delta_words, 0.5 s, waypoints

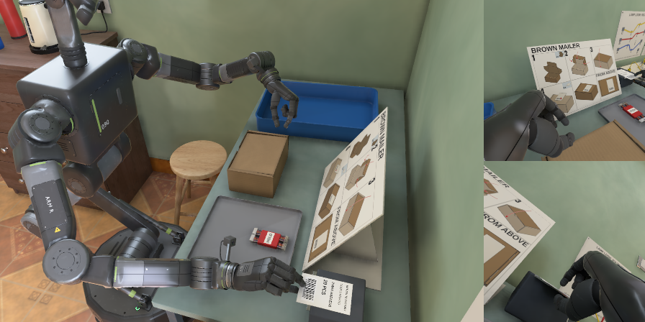R 85 757 470, 87 42 -26, 41 -91 -12, 7, tips 15 31 124, 15 62 125, 6 44 73, -10 40 66, -21 39 59. L 92 663 987, -16 79 -59, -89 14 43, 5, tips 15 -33 124, 16 -61 126, 6 -44 75, -10 -40 66, -22 -39 60. Base. Camera 1617, -3 63 77, 100 5 0

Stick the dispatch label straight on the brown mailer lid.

R right 14 down 3 near 4 tipaway 0 close 2t500502501i500498501m500500501r501500500l500501500 L right 0 close 1t500500499i500500499m500500500r500500500l500501500 B500500500
